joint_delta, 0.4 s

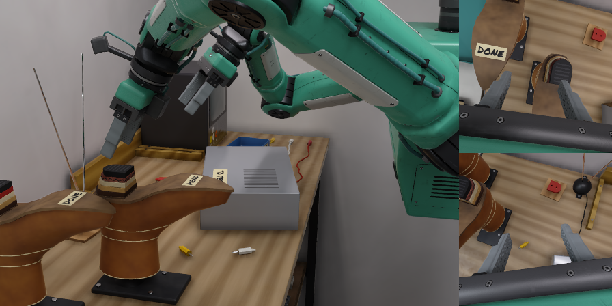R joints 68 29 -48 125 -126 104 45, 561 -85 1116, 58 24 -78, 43 -90 4, 71. L joints -48 141 55 114 -90 61 71, 606 184 1106, 46 -1 -89, -1 -100 1, 68. Torso joints 626. Base. Camera 223 1058 1391, 20 -93 -31, -98 -21 0

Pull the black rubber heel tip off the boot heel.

R567482409426524528659500 L381558610424477566509500 B500500500
